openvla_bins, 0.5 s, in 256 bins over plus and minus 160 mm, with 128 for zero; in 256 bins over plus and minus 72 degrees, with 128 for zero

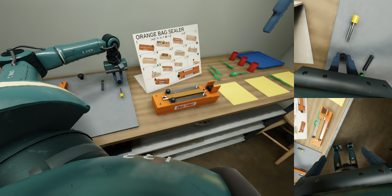R 270 -107 174, 0 70 72, 82 41 -39, 110. L -160 -98 641, 0 70 72, -94 24 -23, 20. Base. Head 34 46. Camera 434, 0 -70 -72

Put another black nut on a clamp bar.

128 128 128 128 128 128 255 151 85 72 128 133 134 0 128 128 128 128 128
